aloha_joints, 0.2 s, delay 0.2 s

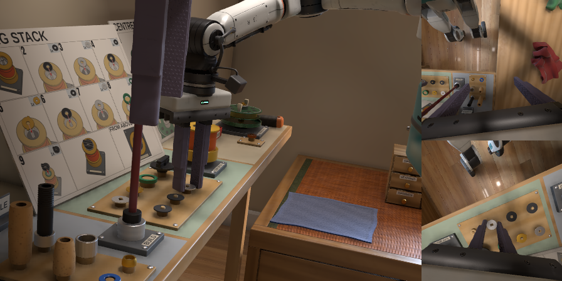R joints 85 42 -104 96 -96 73 -81, 469 -209 26, 0 0 -100, 68 73 0, 29. L joints 112 48 -97 100 106 -97 52, 454 238 265, 0 0 -100, 0 100 0, 128. Torso joints 357. Base. Camera 355 807 380, 8 -96 -26, -99 -11 10
[1.960, 0.845, -1.696, 1.749, 1.854, -1.689, 0.906, 1.00, 1.479, 0.734, -1.816, 1.684, -1.676, 1.277, -1.418, 0.23, 0.357, 0.000, 0.000, 0.000]

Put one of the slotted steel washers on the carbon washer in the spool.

[1.960, 0.845, -1.696, 1.750, 1.854, -1.689, 0.907, 1.00, 1.509, 0.747, -1.799, 1.705, -1.654, 1.312, -1.418, 0.20, 0.357, 0.000, 0.000, 0.000]
